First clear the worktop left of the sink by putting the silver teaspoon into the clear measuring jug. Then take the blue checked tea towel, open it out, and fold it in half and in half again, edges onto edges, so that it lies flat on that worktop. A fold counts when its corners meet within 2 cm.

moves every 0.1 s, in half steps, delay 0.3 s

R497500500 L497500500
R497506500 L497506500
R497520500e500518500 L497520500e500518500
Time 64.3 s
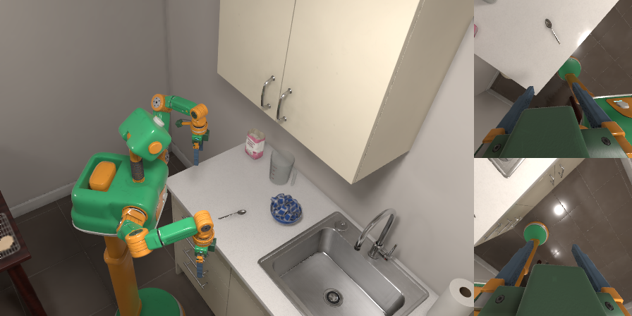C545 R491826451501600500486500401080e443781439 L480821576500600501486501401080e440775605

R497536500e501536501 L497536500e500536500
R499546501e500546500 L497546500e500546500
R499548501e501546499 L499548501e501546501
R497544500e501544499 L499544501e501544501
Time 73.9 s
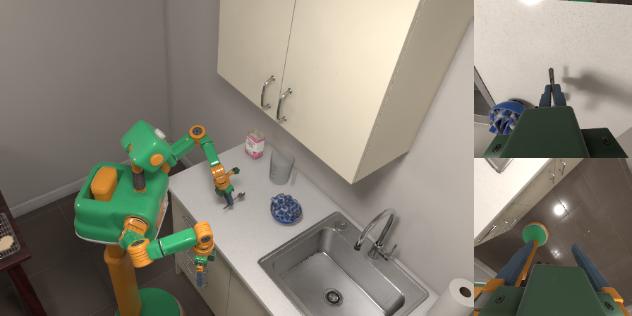C545 R491840451501600500486500401080e442795439 L517881568527596510423516562007e475816606

L526452528484446484500
L528456531484446484500
L531460534483448483500
L531462534484448482500
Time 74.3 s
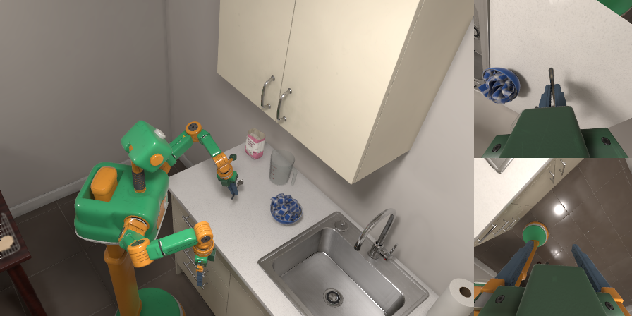C545 R491840451501600500486500401080e442795440 L522869574531594511407528525007e472813608

L530462535484448482500
L531462534484448482500
L531462534484450482500
L531464534483452480500
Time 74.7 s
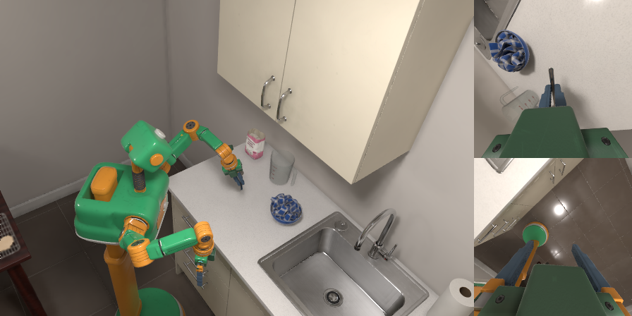C545 R491840452501600500486500401080e442795440 L529861581538592513410540485007e470813609

L533468538482452479500
L535472541479452476500e494496503
L538474541477454475500
L538476541477456472500
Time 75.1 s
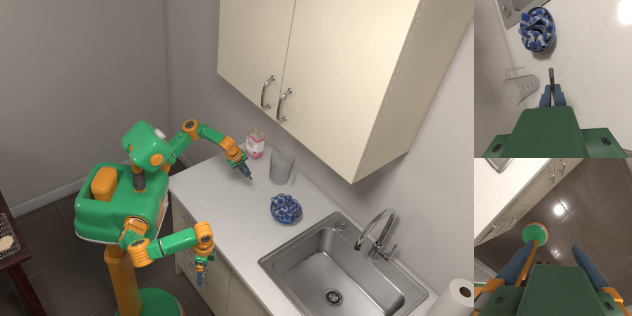C545 R491840451501600500486500401080e442795440 L536854588545588516428547448007e470812609

L540478542477458472500
L540478542477458472500
L540478545477456472500
L541478547477456469500
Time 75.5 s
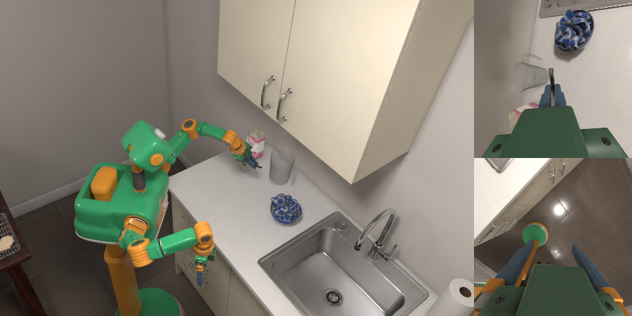C545 R491840452501600500486500401080e442795439 L545849597555581518459546421007e468813611

L545480548477460469500
L551482554477464466500
L557484559476466462500
L561486566477468458500
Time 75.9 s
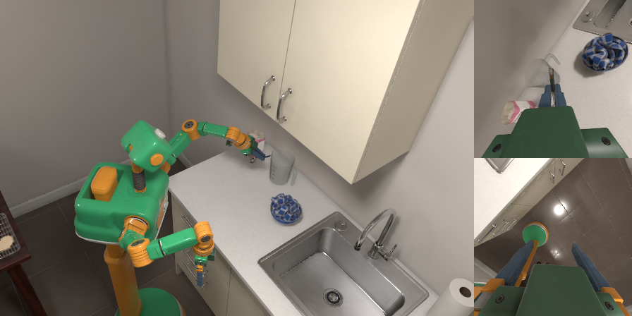C545 R491840452501600500486500401080e442795439 L554845607565572524495536407007e469814611

L565488570479472456500
L560490565480476460500
L551490554483480466500e525508480
L535490538489484475500
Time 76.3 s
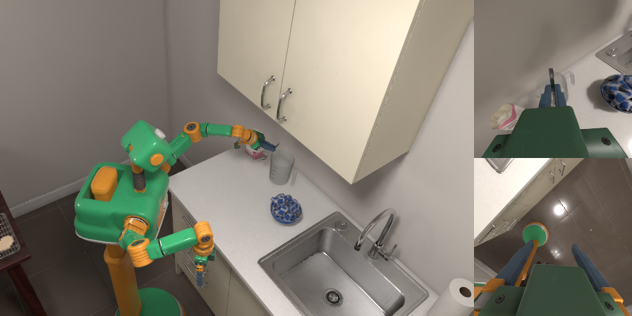C545 R491840452501600500486500401080e442795439 L568842621577557529525516404007e472818610

L521492524493490482500
L509496508
L501498501500498497500
L497498497501500499500
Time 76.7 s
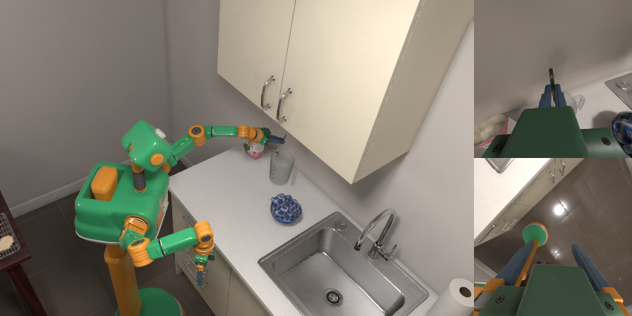C545 R491840452501600500486500401080e442795439 L576841631583545534538500407007e476819607

hold
hold
hold
hold
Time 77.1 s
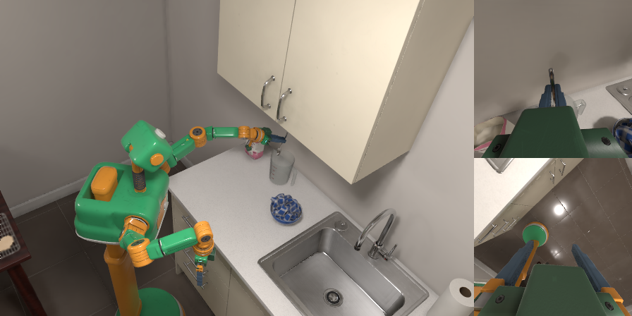C545 R491840452501600500486500401080e442795439 L577841631583544534538500408007e476819606

L496498496
L494498494
hold
hold
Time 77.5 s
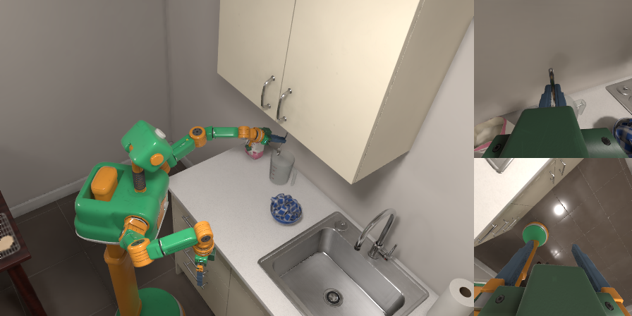C545 R491840452501600500486500401080e442795439 L577841631583544534538500407007e476819607

L496498499
hold
L497504497
L500516497499498501500
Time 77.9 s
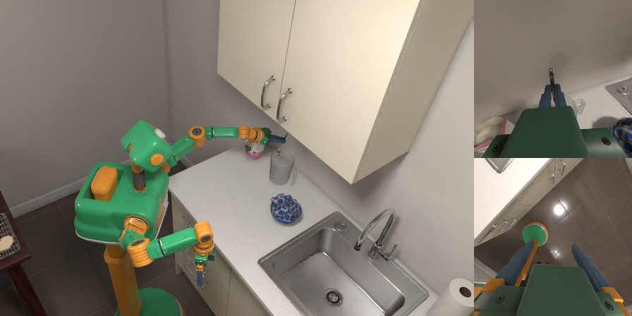C545 R491840452501600500486500401080e442795439 L577841631583544534538500407007e476819607

L503536497499498504500
L507558496499498504500
L508572497499498504500
L506578497
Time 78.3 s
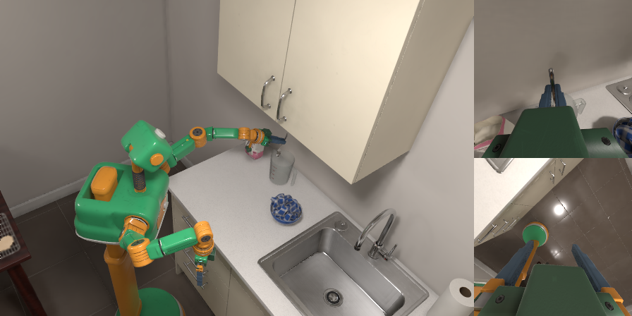C545 R491840452501600500486500401080e442795439 L578845631582545535539500408007e477821606

L501574499499498501500
L499566499
L499554499
L497540497
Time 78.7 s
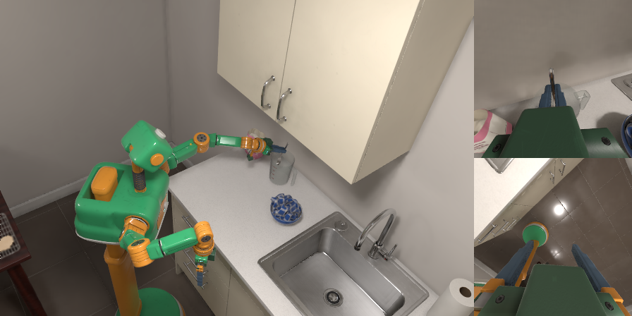C545 R491840452501600500486500401080e442795439 L580861631581547535540500408007e480827603

L496528496
L494518497
L494510497
L494502497
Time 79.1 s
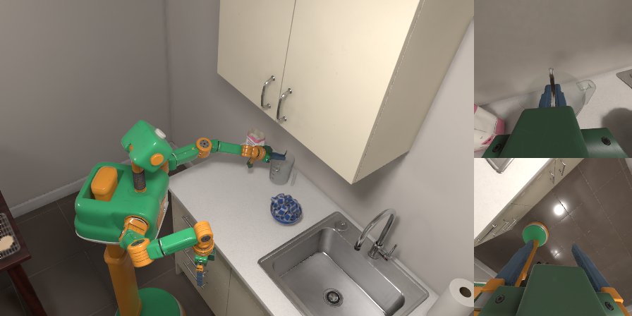C545 R491840452501600500486500401080e442795439 L580870631581547535540500409007e482832601

hold
hold
hold
L496498499500500500515
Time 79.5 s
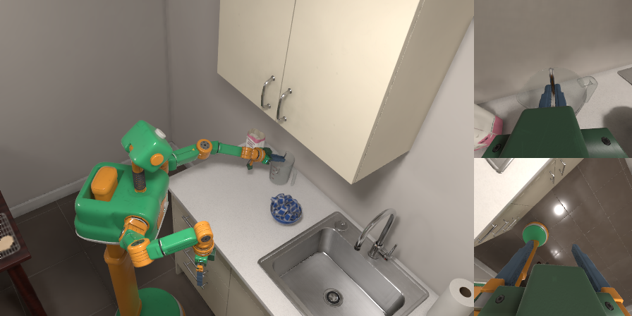C545 R491840452501600500486500401080e442795439 L580872631581547536540500409007e482832601

hold
hold
hold
hold
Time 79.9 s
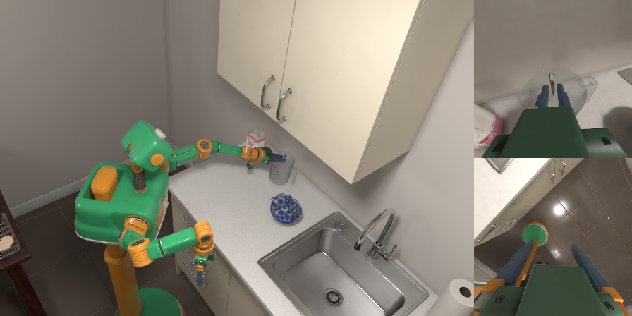C545 R491840452501600500486500401080e442795439 L580872631581547535540500409022e482832601

hold
L491494494
L484488493
L476476490e477478528
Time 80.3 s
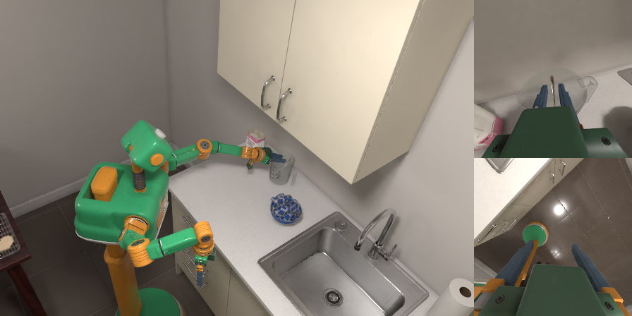C545 R491840452501600500486500401080e442795439 L580872631581547535540500409022e482832601

L467466487e469472531
L458454483
L450444476
L449440469499502501500
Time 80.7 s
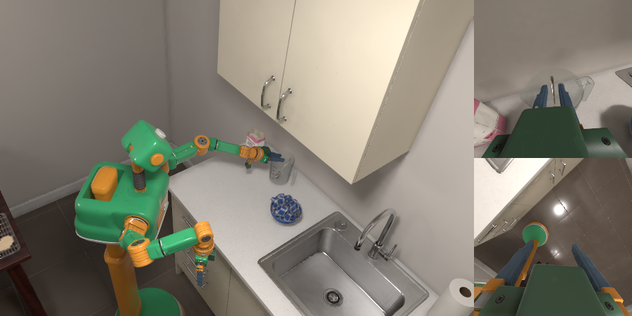C545 R491840452500600500486500401080e442795439 L576867629581547536540500409022e477828606

L448444462500506503500
L450458445499510507500
L455474427497514511500
L457490407494518514500
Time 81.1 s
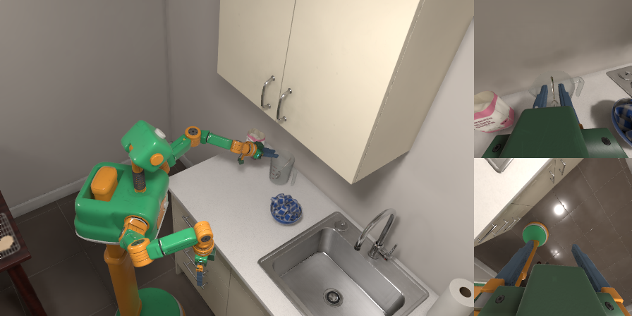C545 R491840452500600500486500401080e442795440 L566855623581548534539500408022e467824614

L461504397494520517500
L471514393496522518500
L483522395496524521500e530482479
L495530400496524521500e538478470
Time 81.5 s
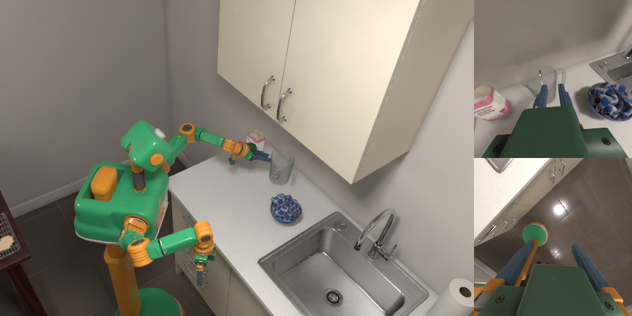C545 R491840452500600500486500401080e442795440 L557852605580556523528500404022e465823616

L507534408496520521500
L512534419496518518500
L513532433496516516500
L510522450497512511500
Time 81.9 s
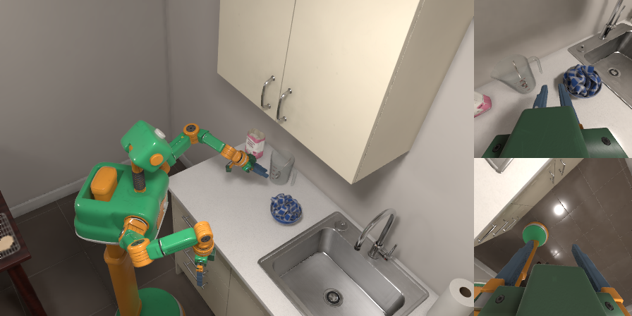C545 R491840452501600500486500401080e442795440 L556858585573567510513501401022e472819610

L504514467499508507500
L500506483
L499502496499502501500
hold
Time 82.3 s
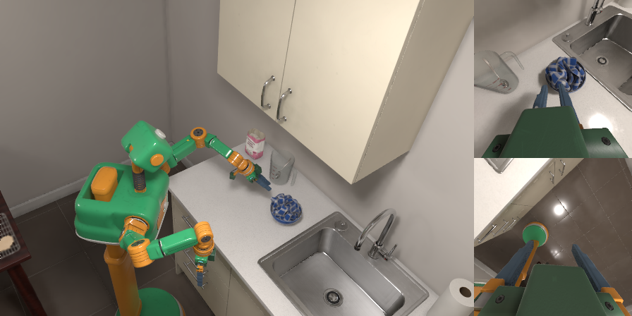C545 R491840451501600500486500401080e442795439 L559863574568574504505500400022e478819604

hold
hold
hold
hold
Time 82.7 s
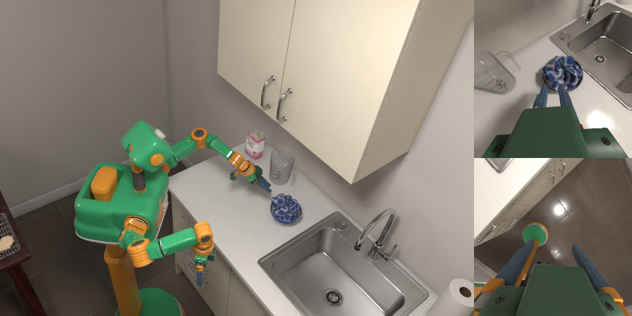C545 R491840451501600500486500401080e442795440 L559864574567574502504500400022e478819604

L497500503
L499500504
hold
hold
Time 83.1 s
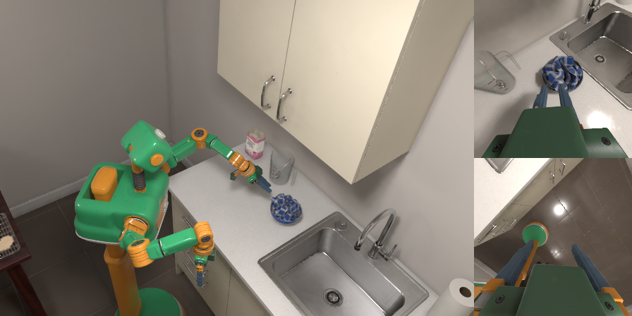C545 R491840451501600500486500401080e442795440 L559864574567574502504500400022e478819604

hold
L503502497500500500518
L511506497
L521514496500500503500
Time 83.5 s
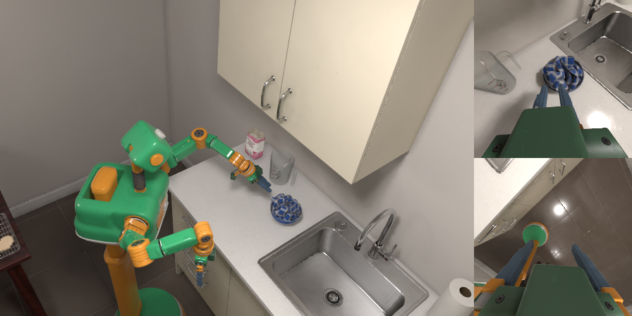C545 R491840451501600500486500401080e442795440 L559864574567574502504500400022e478819604

L528520494
L534524494500500503500
L534526494
L530526496499500501500
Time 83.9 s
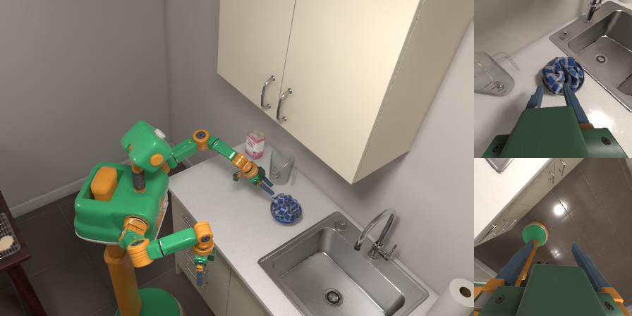C545 R491840451501600500486500401080e442795440 L564867573566575502504500400040e482820600

L523526497
L517526500
L513524501
L508518500
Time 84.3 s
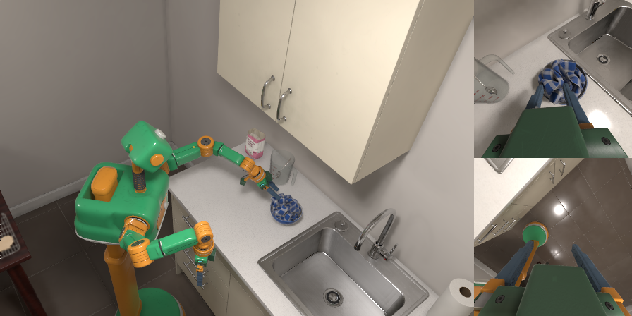C545 R491840451501600500486500401080e442795439 L571873572564577502504499400040e486823594

L504512499
hold
hold
hold
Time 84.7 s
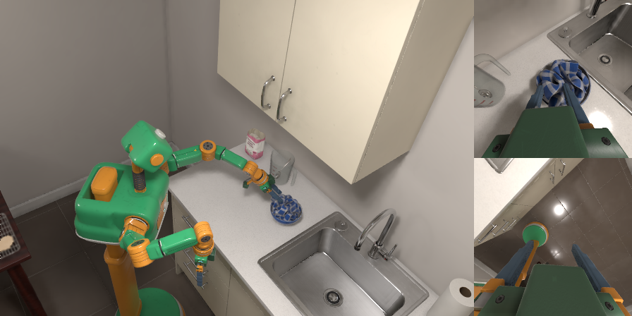C545 R491840451501600500486500401080e442795439 L574877572564577502504499400040e488826591

hold
hold
L496500501500500500490
L497500500500500500490
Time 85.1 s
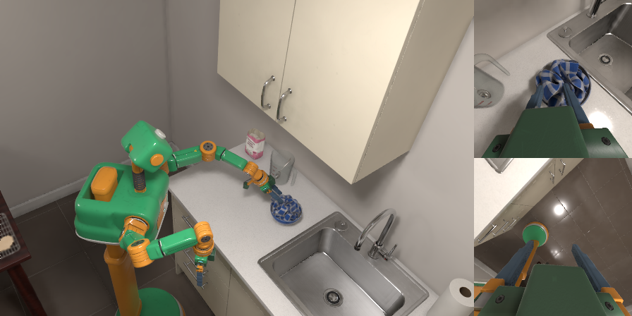C545 R491840451501600500486500401080e442795439 L574877572564576502504499400040e488826591

L497500500500500500490
L497500500500500500490
L496500501500500500490
L494498500500500500490
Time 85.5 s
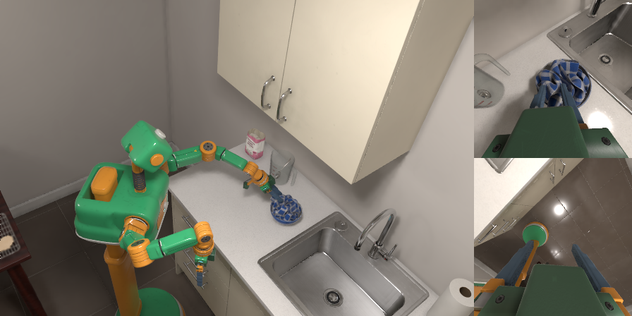C545 R491840451501600500486500401080e442795439 L574877572564576502504499400027e488826591

L496498499501500499492
L497498500501500499495
L497500500500500500500
hold
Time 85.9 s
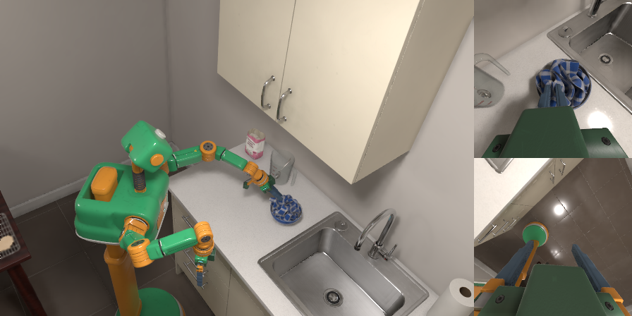C545 R491840451501600500486500401080e442795439 L574877572564576502504500400008e488826591

hold
hold
hold
hold
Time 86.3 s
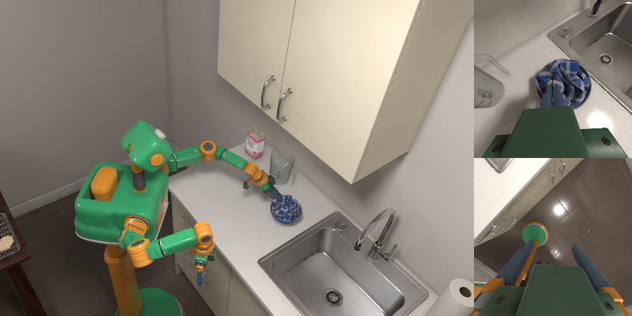C545 R491840451501600500486500401080e442795439 L574877572564576502504500400003e488826591

hold
hold
hold
hold
hold
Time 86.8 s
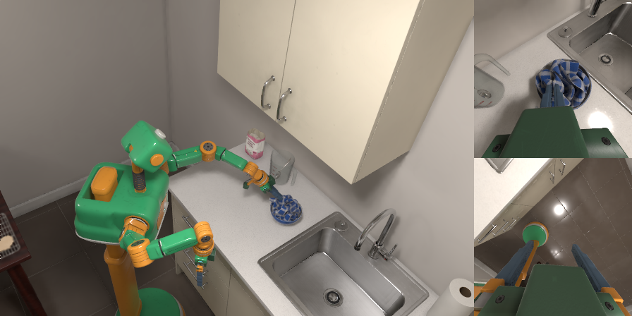C545 R491840451501600500486500401080e442795439 L574877572564576502504500400003e488826591

hold
hold
hold
hold
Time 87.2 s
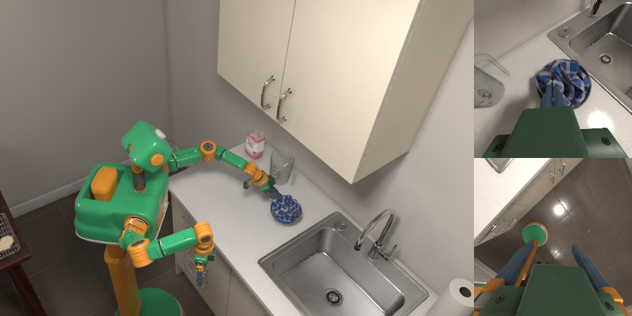C545 R491840451501600500486500401080e442795439 L574877572564576502504500400003e488826591

hold
hold
hold
hold
hold
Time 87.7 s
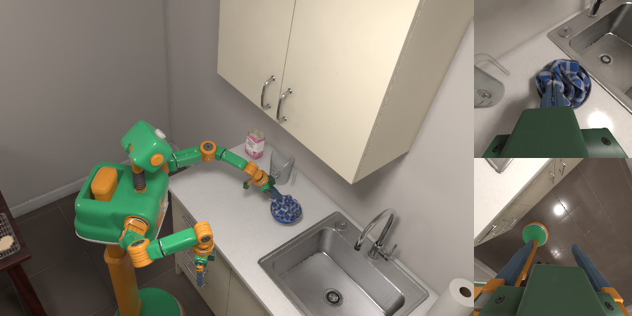C545 R491840451501600500486500401080e442795439 L574877572564576502504500400003e488826591

hold
hold
hold
hold
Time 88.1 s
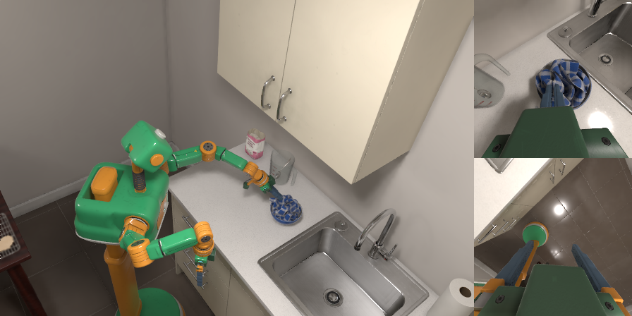C545 R491840451501600500486500401080e442795439 L574877572564576502504500400003e488826591

hold
hold
hold
hold
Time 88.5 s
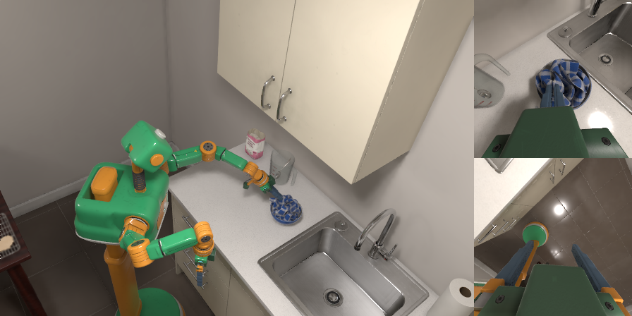C545 R491840451501600500486500401080e442795439 L574877572564576502504500400003e488826591

hold
hold
hold
hold
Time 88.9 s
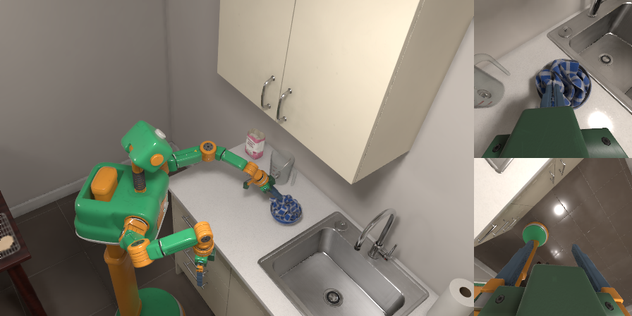C545 R491840451501600500486500401080e442795439 L574877572564576502504500400003e488826591

hold
hold
hold
hold
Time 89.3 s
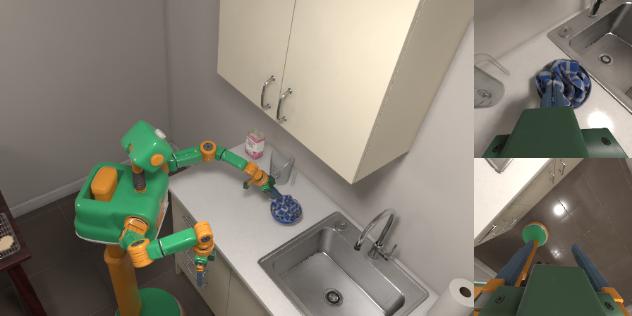C545 R491840451501600500486500401080e442795439 L574877572564576502504500400003e488826591

hold
hold
hold
hold
